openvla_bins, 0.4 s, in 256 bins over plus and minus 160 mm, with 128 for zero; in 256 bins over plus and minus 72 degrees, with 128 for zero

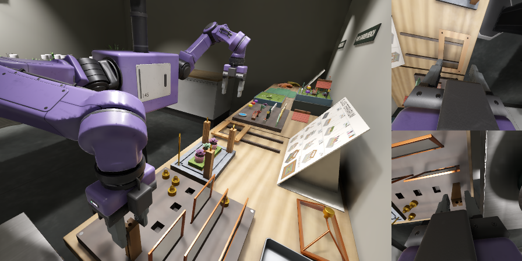R -121 181 325, -7 90 44, -53 34 -78, 38. L 171 -180 831, -7 90 43, -85 -28 45, 67. Base. Camera 392, 7 -90 -43

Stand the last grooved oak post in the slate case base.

128 129 128 128 128 128 103 128 128 128 128 128 128 182 128 128 128
